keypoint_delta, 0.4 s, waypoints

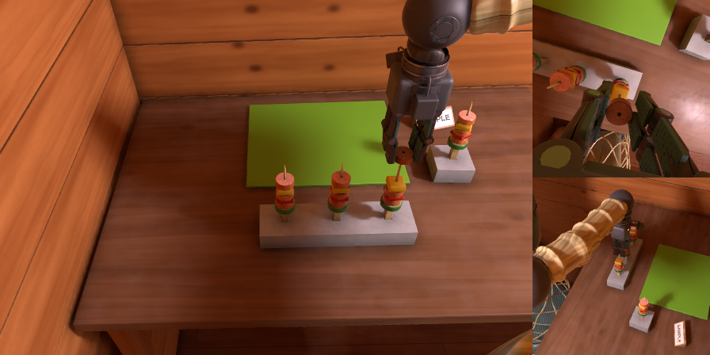R 212 508 557, 0 100 1, 100 0 0, 33. Base. Camera 725, -3 72 69, 100 4 0

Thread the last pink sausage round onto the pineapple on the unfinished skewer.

R499519499495500499507500499 B500500500
